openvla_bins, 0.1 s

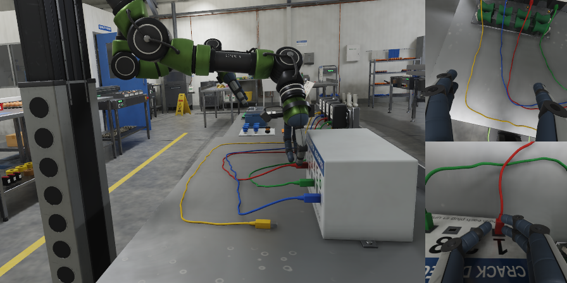R 213 41 842, 11 96 27, -4 -26 96, 15, tips 0 -16 144, 12 17 146, -12 16 147. L 120 -159 1291, 55 82 16, -4 22 -97, 126, tips 0 75 145, 12 -74 147, -12 -74 147. Base. Camera 1160, -6 -98 -20

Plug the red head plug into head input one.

118 132 114 127 129 121 60 128 128 128 128 128 128 128 128 128 128 128 128 128 128 128 255 128 128 128 128 128 128 128 128 128 128 128 128
